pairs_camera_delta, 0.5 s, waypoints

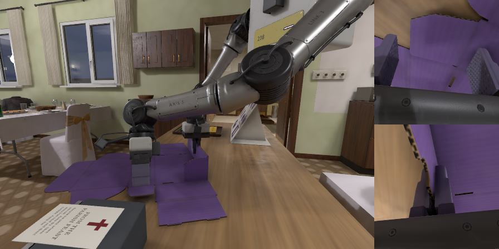R 31 94 674, -1 98 18, -98 3 -18, 3. L -116 141 462, 7 98 -17, -18 18 97, 87. Base. Camera 262, 0 -98 -18

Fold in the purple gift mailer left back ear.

R: position x=+1 y=+1 z=+0 rotation rx=+0.1 ry=-0.2 rz=-0.4 grip=-3 | L: position x=+2 y=+15 z=-7 rotation rx=+25.4 ry=-0.9 rz=+4.7 | base forward=+0 left=+0 turn_left=+0.0
